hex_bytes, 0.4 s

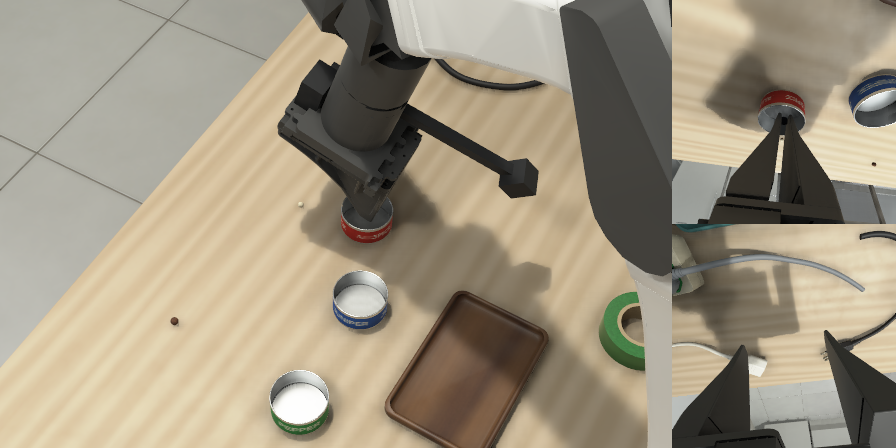R 238 569 860, -4 100 -1, -43 -2 -90, 75. L 34 662 511, -25 96 13, -48 -1 -88, 7. Camera 691, 0 80 60, 100 -1 0

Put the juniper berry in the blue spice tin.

800800800800800800000865A5C5E781B8217FDEFA
